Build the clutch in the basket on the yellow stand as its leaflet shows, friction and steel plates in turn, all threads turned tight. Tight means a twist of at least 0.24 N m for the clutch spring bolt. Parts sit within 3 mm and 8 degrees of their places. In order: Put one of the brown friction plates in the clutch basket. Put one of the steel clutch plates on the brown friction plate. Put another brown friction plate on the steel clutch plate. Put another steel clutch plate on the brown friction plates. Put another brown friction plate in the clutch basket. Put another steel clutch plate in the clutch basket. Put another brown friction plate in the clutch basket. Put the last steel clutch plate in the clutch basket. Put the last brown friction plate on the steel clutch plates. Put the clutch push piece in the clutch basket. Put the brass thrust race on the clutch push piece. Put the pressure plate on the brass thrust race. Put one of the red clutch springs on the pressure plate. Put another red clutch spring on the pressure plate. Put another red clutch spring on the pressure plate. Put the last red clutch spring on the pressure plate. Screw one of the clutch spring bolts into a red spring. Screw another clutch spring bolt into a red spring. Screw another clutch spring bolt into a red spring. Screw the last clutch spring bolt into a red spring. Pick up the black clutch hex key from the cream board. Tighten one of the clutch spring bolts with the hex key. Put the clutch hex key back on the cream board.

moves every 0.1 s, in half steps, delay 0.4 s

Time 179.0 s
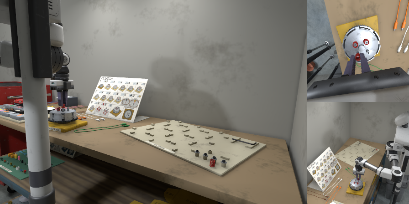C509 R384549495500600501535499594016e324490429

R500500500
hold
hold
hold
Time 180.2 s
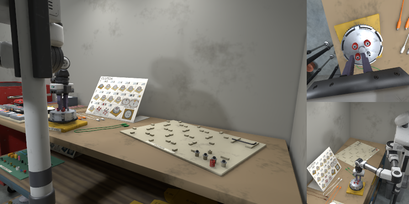C509 R385553495500600501536499593022e324493429

R609496502500484500500
R607500496500482500500e547496590
R607500492500482500500e550500586
R607500485500484500500
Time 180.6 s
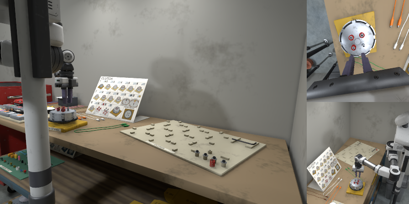C509 R393545496500600501531499595022e326488436

R606500482500484500500
R604500476499484498500
R604500471499484498500
R602500466500484500500
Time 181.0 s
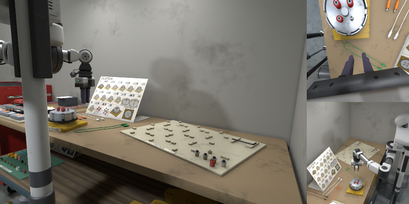C509 R417544496500600501519499598025e336486456

R600500460500484500500
R597500457500484500500
R596500453499482498500
R594500448501482497500
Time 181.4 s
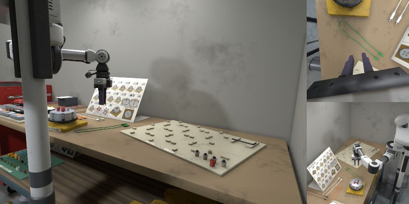C509 R440544491500600500507500600025e352484473

R591500445502484499500e605498539
R589500441500484500500
R588502437499484498500
R585500436500484500500
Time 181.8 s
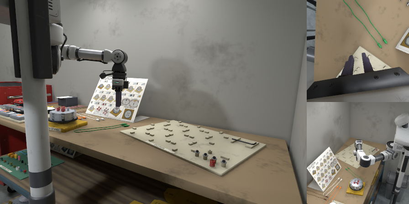C509 R462544482500600500494500600025e372481486

R582500433500484500500
R582500431499484498500
R580500427499484498500
R578500426500482500500
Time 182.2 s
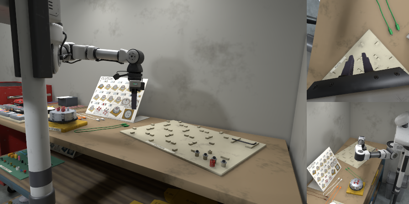C509 R481544469500600500482500598025e395480494

R577500424500484500500
R575500425501484497500
R574500423501484497500
R574500421500484500500
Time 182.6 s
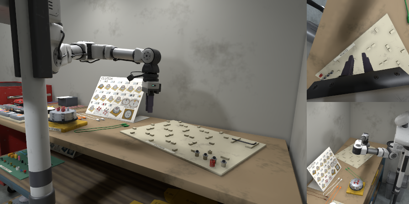C509 R500544454500600500470500595025e420479494

R574500421500484500500
R572500421499484498500
R571500420499484498500
R571504420499484498500
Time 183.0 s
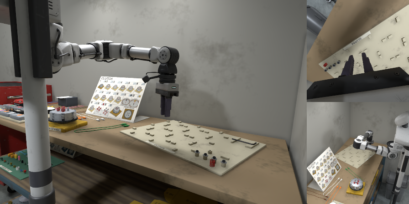C509 R514544440500600500460500591025e443478489

R571510420501484497500e579518436
R566526423501484497500e574524433
R562544429499484498500
R548564445499484498500
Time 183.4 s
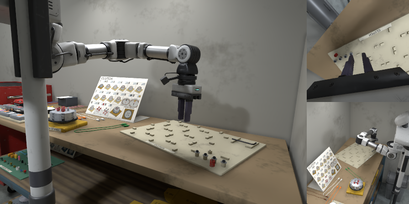C509 R532544420500600500447500585025e464478477

R535578462500486500500
R519570481500490500500
R506550494
R500524500499498498500
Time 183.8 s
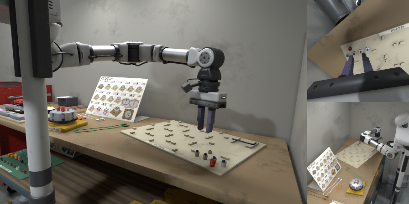C509 R545548405500600500439500579025e480482463

hold
hold
R500500500
hold
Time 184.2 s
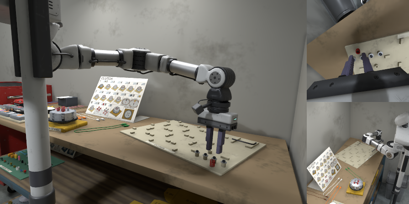C509 R552563398500600500431500573025e486490457

hold
R498514501
R498528501
R497530499
R497524499499500498500
R498520501
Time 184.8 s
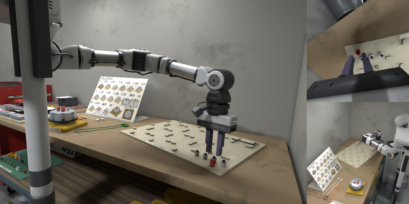C509 R552565398500600500431500573025e485490457

R499518503
R500510500
hold
hold
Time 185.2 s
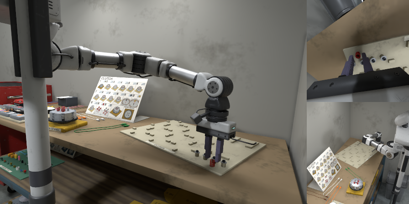C509 R552570398500600500431500573025e486493457

R500500500500500500495
hold
hold
hold
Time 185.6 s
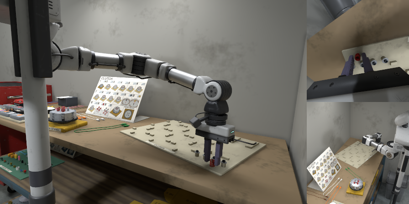C509 R551573398501600500431501573025e485494457

R500500500500500500495
hold
R500500500500500500495
hold
hold
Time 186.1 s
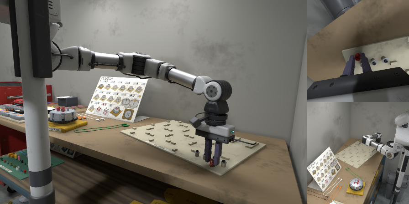C509 R551573398501600500431501573016e485495457

hold
R500478500
R499454503
R492426507500496500500
R482408515500494500500
R466406531501494502500
R453416546499494503500
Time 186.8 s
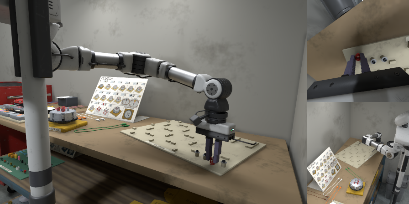C509 R552570398501600500431501573016e485494457

R440434559499494503500
R432452566501494502500
R426472573500492500500
R423488576500492500500
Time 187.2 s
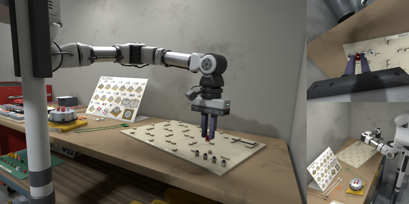C509 R546551403501600500428501570016e481483462

R422496579499494503500e409496560
R422498579499494503500e405502555
R422500579501494502500e402500547
R424500580500494500500
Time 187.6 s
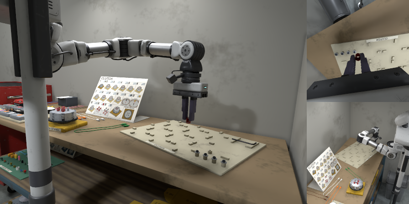C509 R531542418502600500425501566016e465476476

R424502578500494500500
R422502579501492502500
R421500577501492502500
R420498575499494503500
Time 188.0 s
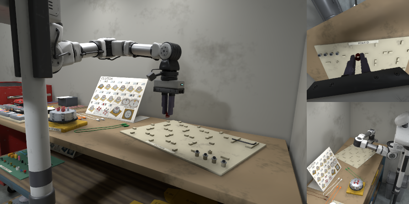C509 R514541435501600500422501562016e444475488

R420500575500494500500e385508505
R418500574500494500500e384510496
R417500572501494502500e386508489
R417500570501494502500
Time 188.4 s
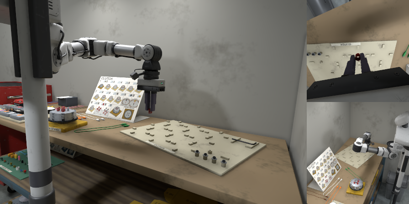C509 R496541452501600500419501558016e420474494

R414500569500494500500
R411500567500492500500
R410500564501492502500
R409500560501494502500
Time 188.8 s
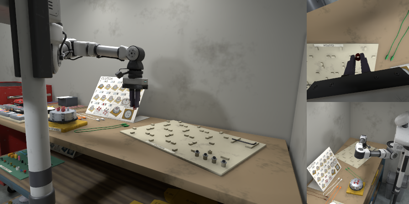C509 R478541467501600500416501554016e395476493

R407500556500494500500
R404500553500494500500e412512442
R403500549501494502500e417514440
R402500545501492502500
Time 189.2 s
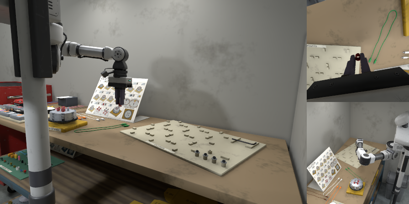C509 R459541482501600500413501550016e371477485

R398500542500492500500
R396500537500494500500
R394500531501494502500
R395500527501494502500
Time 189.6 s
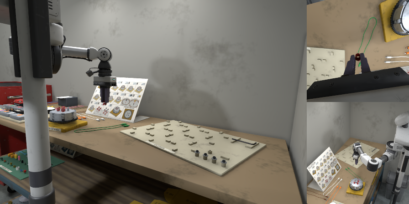C509 R437541493501600500411501546016e352480473

R394500523500494500500
R394502518500492500500
R400508512
R415512507501496502500e474514445
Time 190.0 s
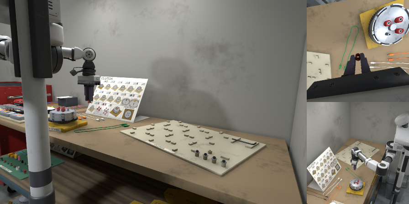C509 R414541500501600500409500541016e338481457

R448518503501496502500
R479522501
R498516501
hold
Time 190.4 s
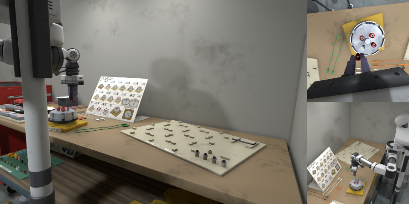C509 R392542503501600500407501537016e329483441

hold
R500500500
hold
hold
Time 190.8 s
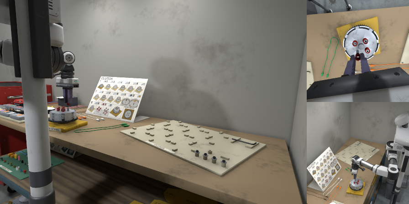C509 R388546503500600500407500536016e327485437

hold
R499506498
R499514496
R499522496
R499524498
R500524500
R500522500500500500510
R500514500500500500506
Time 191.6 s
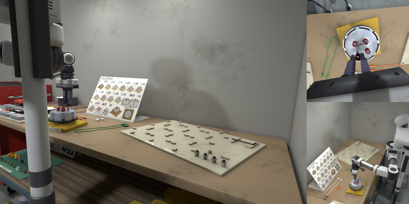C509 R388547503500600500407500536016e326486437

hold
hold
hold
hold
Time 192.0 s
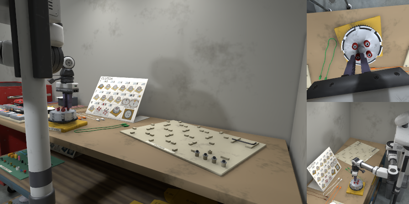C509 R387553503500600500407500536016e326488437

hold
hold
hold
hold
